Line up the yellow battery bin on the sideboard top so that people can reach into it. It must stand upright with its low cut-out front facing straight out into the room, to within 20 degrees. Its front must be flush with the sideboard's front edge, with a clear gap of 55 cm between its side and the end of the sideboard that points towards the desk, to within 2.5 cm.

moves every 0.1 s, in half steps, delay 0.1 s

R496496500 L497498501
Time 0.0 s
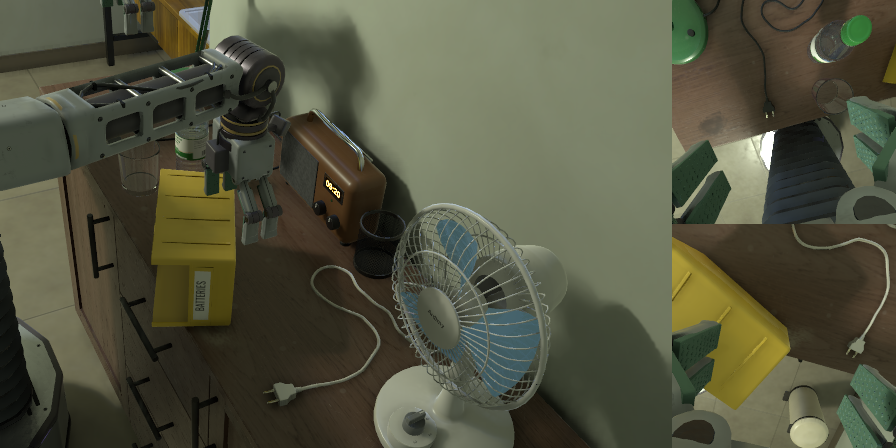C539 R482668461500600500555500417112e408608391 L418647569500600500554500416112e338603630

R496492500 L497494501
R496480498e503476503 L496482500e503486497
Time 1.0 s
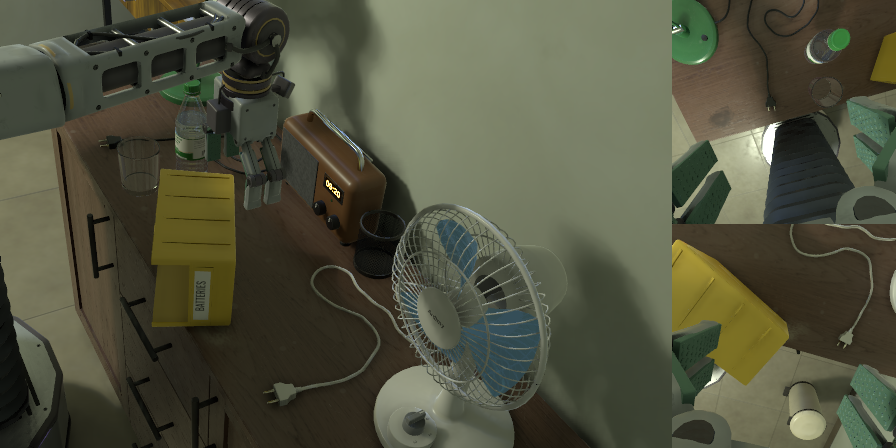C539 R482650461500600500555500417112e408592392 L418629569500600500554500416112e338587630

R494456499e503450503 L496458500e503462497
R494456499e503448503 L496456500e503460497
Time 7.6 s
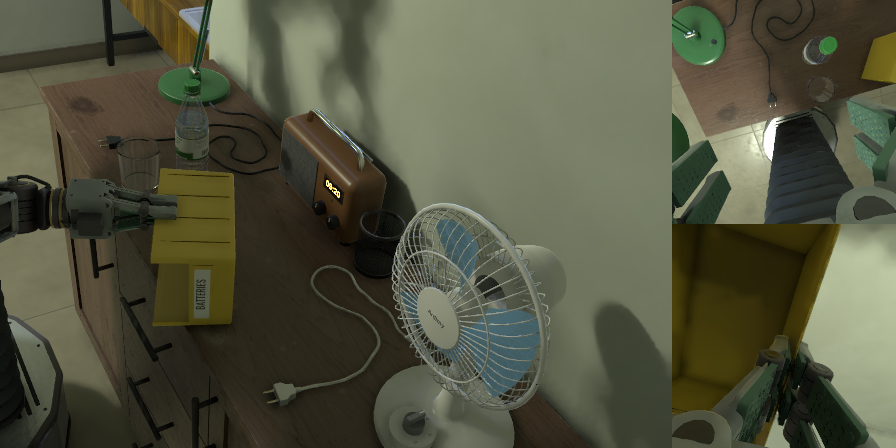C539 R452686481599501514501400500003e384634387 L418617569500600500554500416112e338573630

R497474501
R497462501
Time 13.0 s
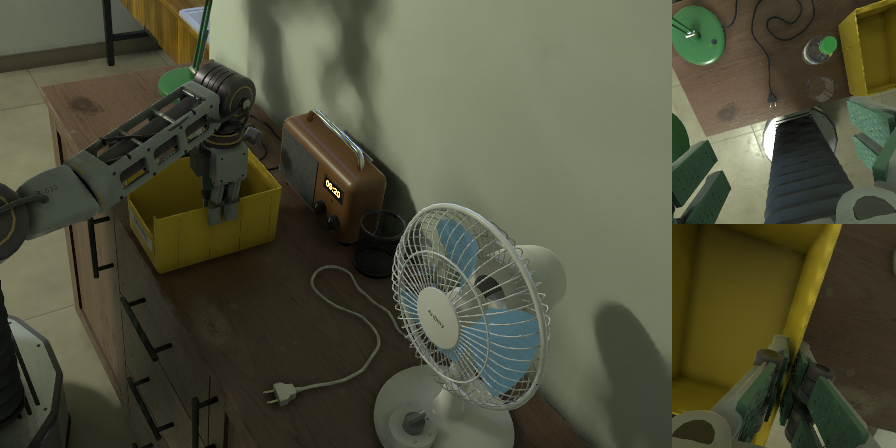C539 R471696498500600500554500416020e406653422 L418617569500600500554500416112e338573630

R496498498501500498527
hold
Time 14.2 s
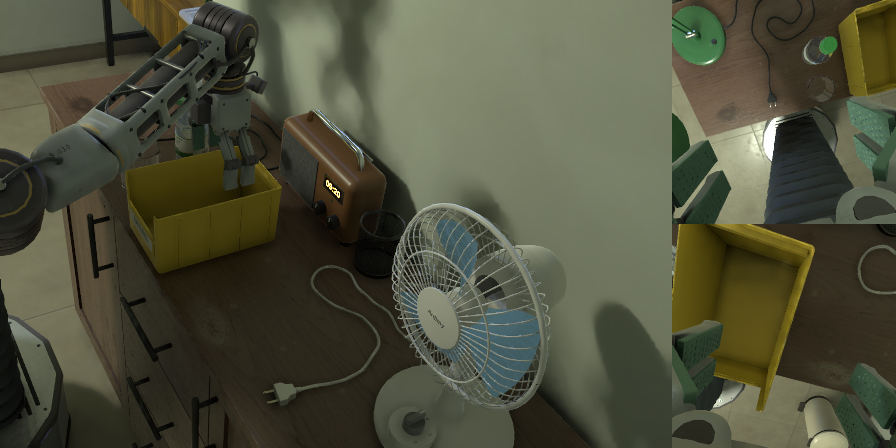C539 R472669498501600500555500416112e417634416 L418617569500600500554500416112e338573630

R496472500
hold
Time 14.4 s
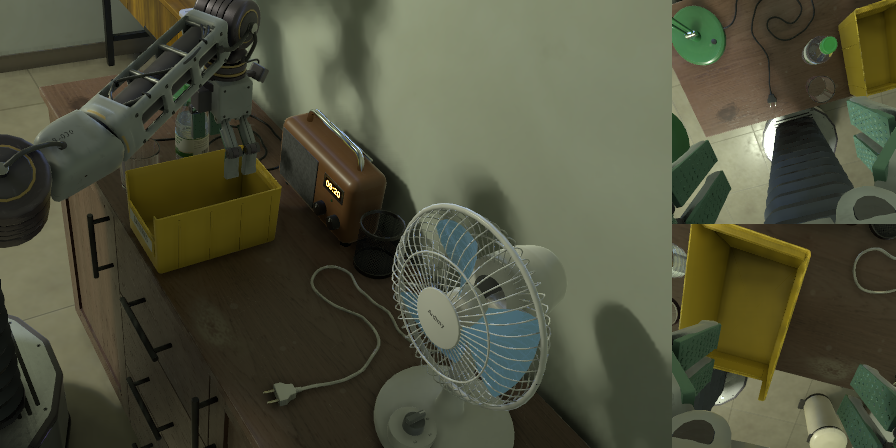C539 R471666497500600500554500416112e418631415 L418617569500600500554500416112e338573630

hold
hold
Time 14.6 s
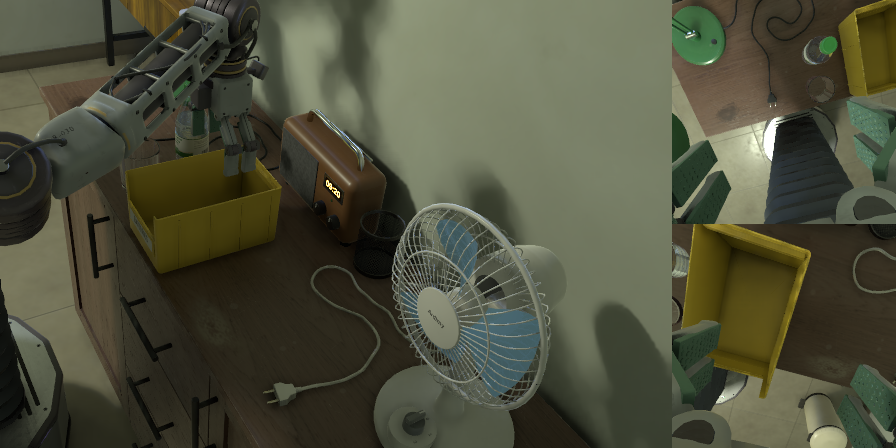C539 R471666498500600500555500416112e418631415 L418617569500600500554500416112e338573630

hold
hold
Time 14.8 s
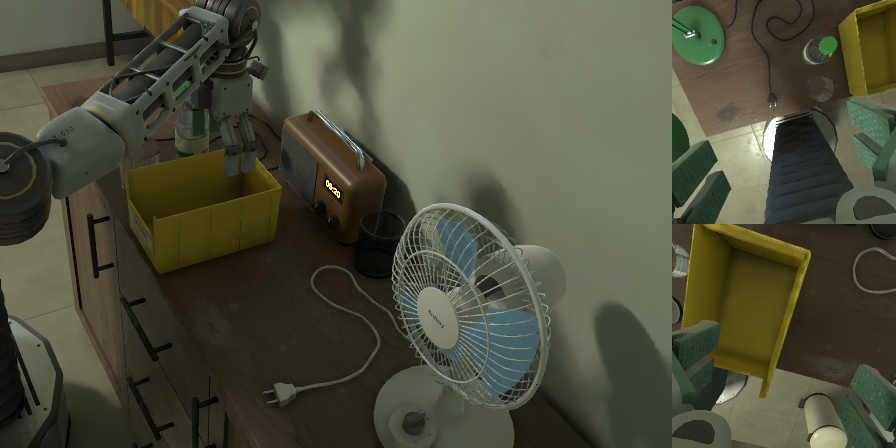C539 R471666498500600500555500416112e418631415 L418617569500600500554500416112e338573630

hold
hold
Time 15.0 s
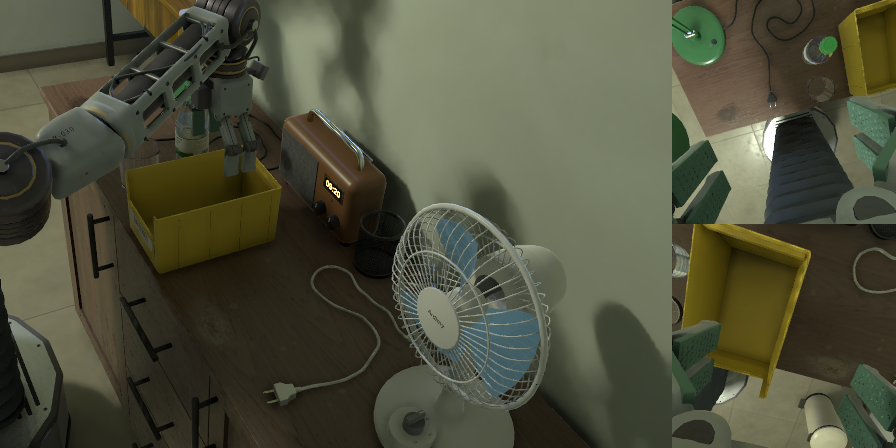C539 R471666498500600500555500416112e418631415 L418617569500600500554500416112e338573630

hold
hold
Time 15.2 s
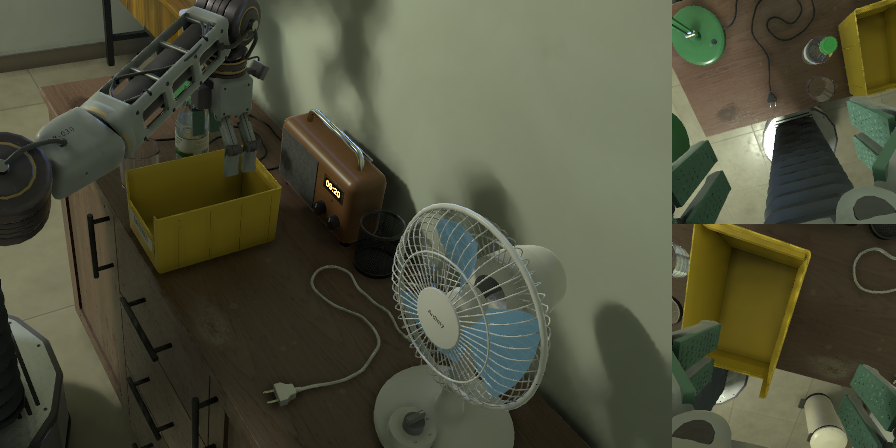C539 R471666498500600500555500416112e418631415 L418617569500600500554500416112e338573630

done
